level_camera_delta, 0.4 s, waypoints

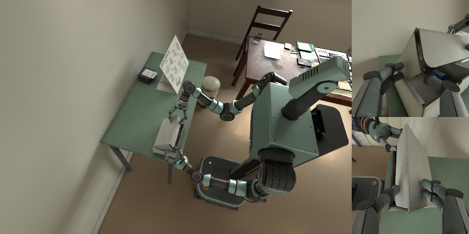R 45 945 571, -29 78 -56, -95 -17 26, 43, tips 0 -30 145, 12 31 146, -12 31 147. L 3 1006 390, -70 3 71, 71 0 70, 28, tips 0 23 145, 12 -21 147, -12 -21 146. Base. Camera 1906, 4 84 53, 100 -5 0

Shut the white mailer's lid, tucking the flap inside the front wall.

R499501501500501500501t500499501i500500500m500500500 L515499483500500500502t500501500i500499500m500499500 B500500500
